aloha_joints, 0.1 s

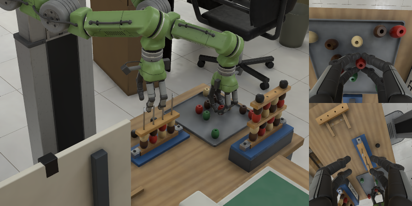R joints -21 -15 80 39 133 131 -5, 485 -43 207, 0 0 -100, -93 37 0, 45, tips 18 -31 147, 18 31 146, -18 31 146, -18 -31 146. L joints 12 2 27 62 36 -110 -156, 496 288 37, 0 0 -100, 100 1 0, 1, tips 19 9 146, 18 -7 145, -18 -8 145, -18 8 146. Torso joints 835. Base. Camera 1361 -853 1019, -60 57 -57, 67 74 3
[0.214, 0.034, 0.463, 1.084, 0.621, -1.918, -2.730, 0.00, 0.019, 0.009, 0.146, 0.018, -0.007, 0.145, -0.018, -0.008, 0.145, -0.018, 0.008, 0.146, -0.364, -0.257, 1.398, 0.672, 2.318, 2.278, -0.083, 0.36, 0.018, -0.031, 0.147, 0.018, 0.031, 0.146, -0.018, 0.031, 0.146, -0.018, -0.031, 0.146, 0.835, 0.000, 0.000, 0.000]

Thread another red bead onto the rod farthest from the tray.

[0.199, -0.021, 0.565, 1.137, 0.698, -2.065, -2.636, 0.00, 0.019, 0.009, 0.145, 0.018, -0.006, 0.145, -0.018, -0.008, 0.144, -0.018, 0.007, 0.145, -0.326, -0.253, 1.370, 0.702, 2.311, 2.289, 0.029, 0.36, 0.018, -0.030, 0.147, 0.018, 0.031, 0.146, -0.018, 0.031, 0.146, -0.018, -0.031, 0.146, 0.836, 0.000, 0.000, 0.000]
